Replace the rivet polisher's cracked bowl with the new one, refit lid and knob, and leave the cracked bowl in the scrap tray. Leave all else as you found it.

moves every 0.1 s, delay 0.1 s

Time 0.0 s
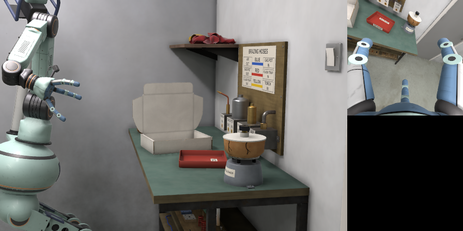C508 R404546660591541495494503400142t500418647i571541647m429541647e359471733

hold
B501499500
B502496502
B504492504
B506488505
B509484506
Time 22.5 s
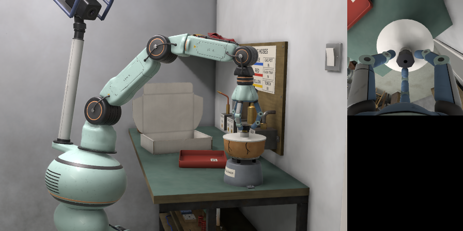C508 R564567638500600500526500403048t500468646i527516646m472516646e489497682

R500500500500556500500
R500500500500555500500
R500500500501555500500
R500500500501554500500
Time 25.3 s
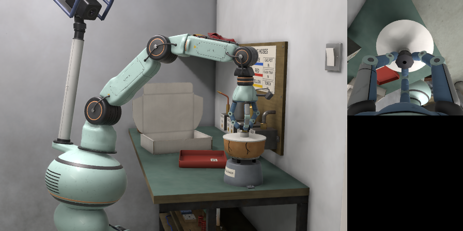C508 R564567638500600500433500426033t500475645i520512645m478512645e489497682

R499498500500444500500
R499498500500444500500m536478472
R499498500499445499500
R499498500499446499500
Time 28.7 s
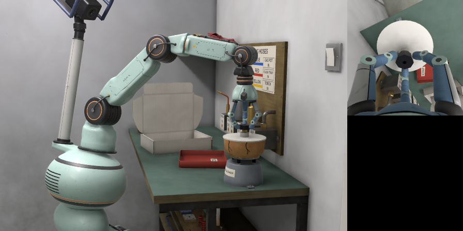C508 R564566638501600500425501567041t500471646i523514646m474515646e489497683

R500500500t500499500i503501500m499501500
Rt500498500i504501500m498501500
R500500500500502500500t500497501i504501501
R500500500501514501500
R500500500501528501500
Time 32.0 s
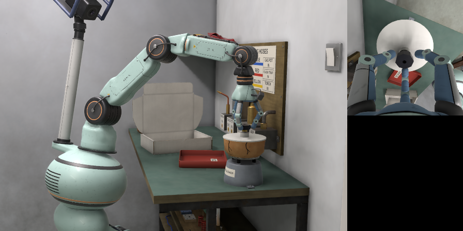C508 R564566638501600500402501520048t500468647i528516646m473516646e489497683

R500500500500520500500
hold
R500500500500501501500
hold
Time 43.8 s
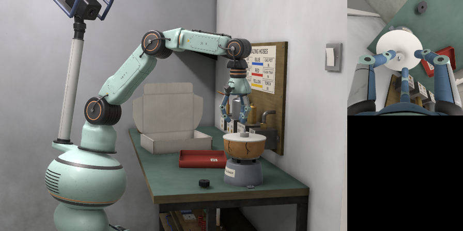C508 R560561637500600500447499585047t500468647i527516646m472516646e486494683

R514517505500490499500
R508517503500495499500
R503518501500498500500
R501517500500499500500
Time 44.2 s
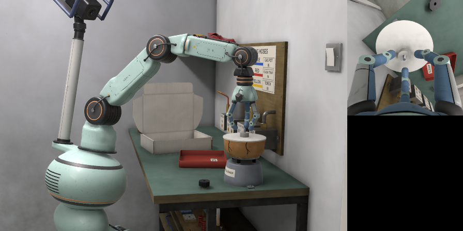C508 R564569638500600501439499579047t500468647i527516646m472516646e490498682

R501514500
R500508501
hold
hold
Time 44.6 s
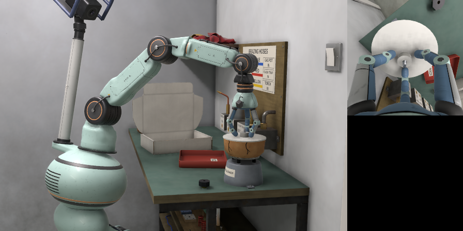C508 R564573639500600501438500579047t500468647i527516646m472516646e490498682

hold
Rt500506500i495497500m505498500
Rt500512500i490494500m510495500
Rt500512500i490494500m510494500
Rt500511500i490494500m510494500
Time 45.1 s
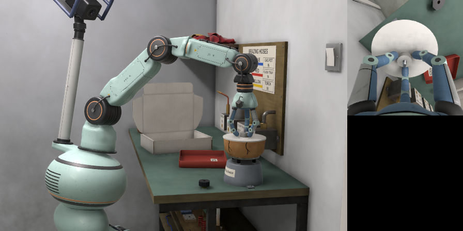C508 R564573639500600500438500579030t500478647i520511647m480512647e490498682

Rt500499500i499500500m501499500
Rt500506497i492496496m507496496
Rt500513493i485491491m515491491
Rt500518491i479488487m520488488
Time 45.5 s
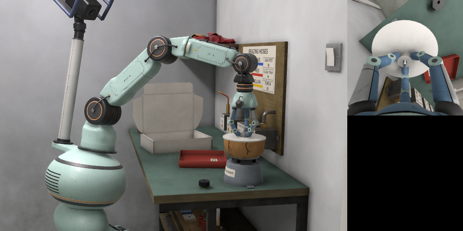C508 R564573639500600501438500579027t500479647i518510647m481511646e490498682

Rt500517492i480489488
Ri481489489
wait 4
R500499500
hold
hold
R500493500
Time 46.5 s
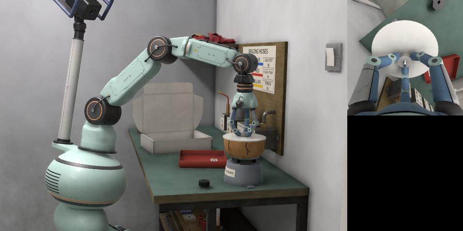C508 R564573639500600501438500579026t500480646i518510646m482511646e490498682

R500485500
R499476500
R499469500
R499466500
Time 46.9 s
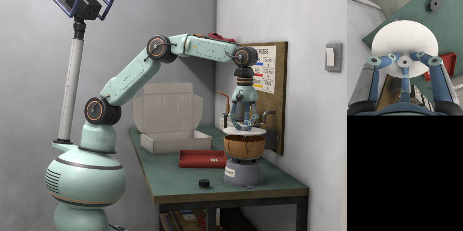C508 R564561639500600500438500579026t500480646i518510646m482511646e489497682

R496468501
R487477504500502500500
R476486507500504500500
R463496510500506500500
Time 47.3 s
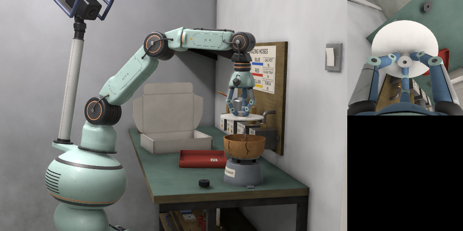C508 R559553640500600500441500581026t500480646i518510646m482511646e484491685

R455505512500508500500
R452512513500509500500
R451517513500508501500
R453522513500508501500
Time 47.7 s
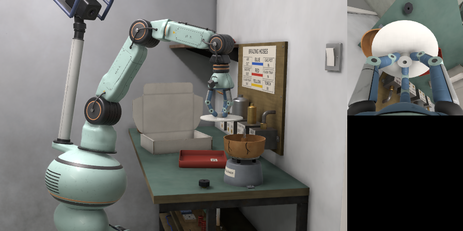C508 R536559646501600500452500588026t500480646i518510646m482511646e468479696

R456526512500508501500
R461531510500507501500
R466537509500505501500
R473542507500504501500
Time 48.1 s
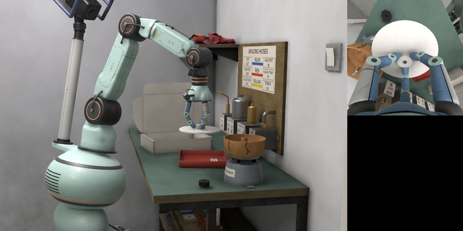C508 R521572650501600500460500592026t500480646i518510646m482511646e459475702

R478546506500504500500
R483548504500503500500
R487550503500502501500
R492550502
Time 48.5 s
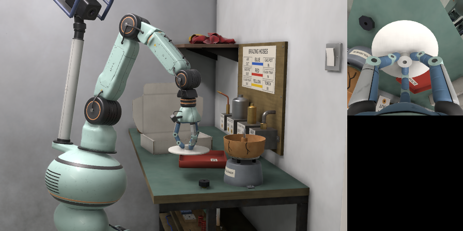C508 R513593652500600500465500594026t500480646i518510646m482511646e463476699

R495548502500501500500i482488489m519488489
R498538501
R499527500
R500518500
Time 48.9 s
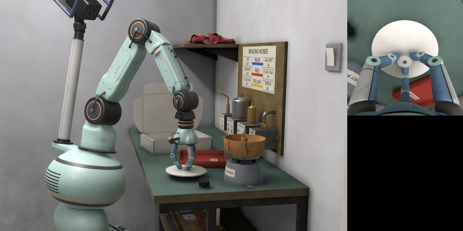C508 R511611653500600500465500594026t500479646i518510646m482511646e472482693

R500511500
R500505500
hold
hold
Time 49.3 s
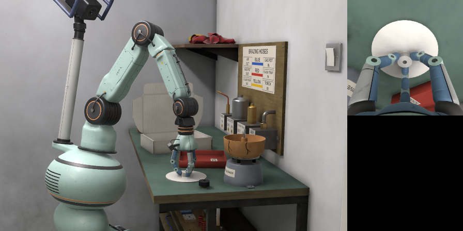C508 R511614653500600500465500594027t500478646i519510646m481511646e474483692

R500500500t500512495i486491493m514491493
Rt500504498i495497498m505497498
Rt500499500i501500500m499500500
Rt500497500i503501500m497502500
Rt500496500i503502500m497502500
hold
Ri502502500
